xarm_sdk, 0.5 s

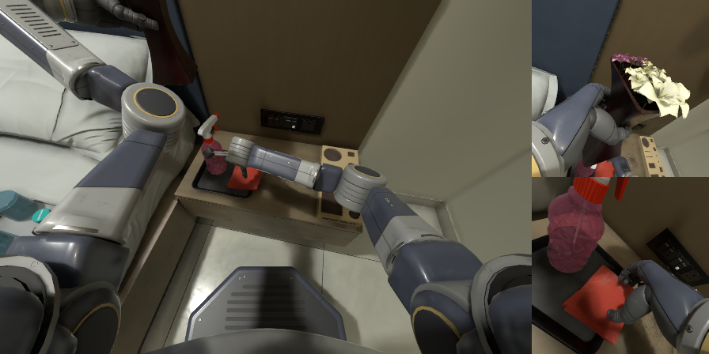R 567 75 69, 0 0 -100, 100 -4 0, 63, tips 15 8 124, 21 86 126, 4 86 125, -13 87 122, -27 89 109. L 622 236 509, 3 -91 -42, -100 -3 -1, 45, tips 16 -19 124, 21 -79 125, 4 -79 125, -13 -79 122, -28 -79 109. Base. Head 0 54. Camera 107 1 651, 58 0 -82, 0 -100 0
right.set_servo_cartesian([566.8, 74.7, 69.0, 179.9, 0.2, 87.8])
right.set_gripper_position(561)
right.move_thumb(15.1, 7.7, 124.4)
right.move_index(21.1, 86.2, 125.5)
right.move_middle(3.9, 85.9, 125.3)
right.move_ring(-12.7, 87.3, 121.7)
right.move_little(-27.3, 88.8, 109.2)
left.set_servo_cartesian([622.3, 236.5, 509.1, -179.3, -65.0, -89.2])
left.set_gripper_position(398)
left.move_thumb(15.5, -19.0, 124.4)
left.move_index(20.7, -78.8, 125.4)
left.move_middle(3.9, -79.1, 125.0)
left.move_ring(-12.8, -78.9, 121.7)
left.move_little(-27.8, -78.9, 108.8)
base.move(0.0, 0.0, 0.0)
head.move(-0.1, 54.4)

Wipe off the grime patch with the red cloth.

right.set_servo_cartesian([567.1, 78.0, 63.0, 179.9, 0.0, 87.8])
right.set_gripper_position(564)
right.move_thumb(15.2, 7.4, 124.4)
right.move_index(20.8, 86.6, 125.6)
right.move_middle(3.9, 86.1, 125.3)
right.move_little(-27.4, 88.7, 109.3)
left.set_servo_cartesian([621.9, 236.5, 510.8, -179.2, -65.0, -89.2])
left.set_gripper_position(268)
left.move_thumb(19.6, -64.1, 105.3)
left.move_index(20.0, -51.3, 118.6)
left.move_middle(3.8, -66.0, 122.0)
left.move_ring(-12.6, -72.5, 120.8)
left.move_little(-27.9, -75.4, 108.9)
base.move(0.0, 0.1, 0.0)
